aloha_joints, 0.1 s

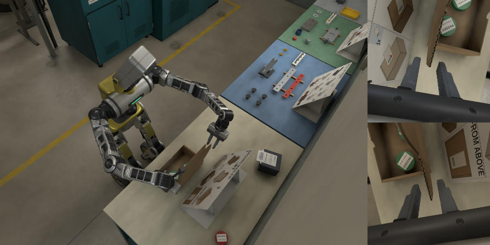R joints 86 28 -54 52 -93 105 -65, 582 -209 194, 1 38 -93, 100 0 1, 30. L joints 85 22 -58 56 -90 97 -55, 581 113 175, 0 -42 -91, -100 -1 0, 30. Torso joints 382. Base. Camera 877 -606 1444, -33 47 -82, 77 64 6
[1.475, 0.376, -1.021, 0.973, -1.573, 1.701, -0.966, 0.27, 1.504, 0.494, -0.946, 0.909, -1.629, 1.840, -1.141, 0.27, 0.382, 0.000, 0.000, 0.000]

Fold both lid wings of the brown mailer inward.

[1.439, 0.369, -1.033, 0.996, -1.588, 1.658, -0.957, 0.26, 1.459, 0.496, -0.952, 0.944, -1.633, 1.800, -1.127, 0.27, 0.382, 0.000, 0.000, 0.000]
